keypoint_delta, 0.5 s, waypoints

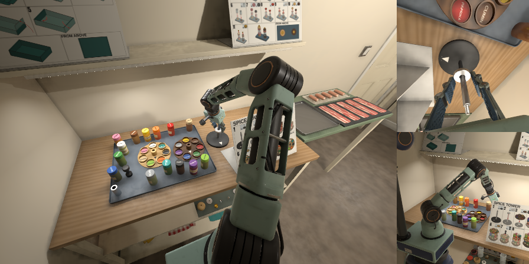R 126 609 701, 26 90 34, -77 -1 64, 46. Base. Head -20 43. Camera 1577, 0 68 73, 100 0 0

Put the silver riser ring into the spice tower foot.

R500558499492499505506499494 B500500500 E500500
